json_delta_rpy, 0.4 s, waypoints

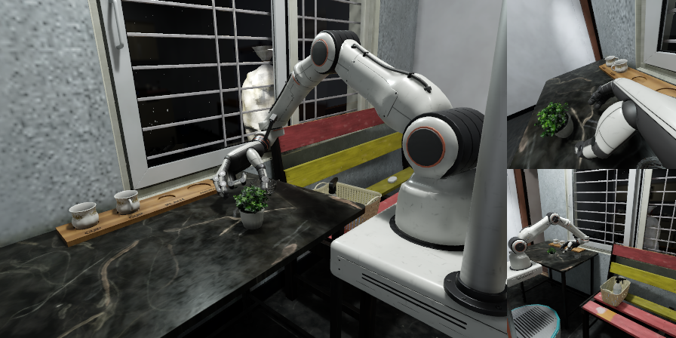R 580 80 369, -66 41 -63, 52 85 1, 98, tips 21 7 177, 34 126 178, 9 126 178, -14 57 94, -31 55 85. Base. Camera -154 637 716, 74 -60 -29, -64 -76 -6

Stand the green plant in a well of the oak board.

{"arm": {"position": {"x": -61.8, "y": 31.7, "z": -22.6}, "rotation": {"roll": 0.8, "pitch": 2.5, "yaw": -0.5}, "thumb": {"thumb_x": 0.5, "thumb_y": 0.6, "thumb_z": 0.0}, "index": {"index_x": 0.0, "index_y": 0.2, "index_z": 0.0}, "middle": {"middle_x": 0.0, "middle_y": -0.1, "middle_z": 0.0}, "ring": {"ring_x": -0.1, "ring_y": 0.1, "ring_z": -0.9}, "little": {"little_x": 0.3, "little_y": 0.1, "little_z": 0.1}}, "base": {"forward": 0.1, "left": 0.0, "turn_left": 0.0}}
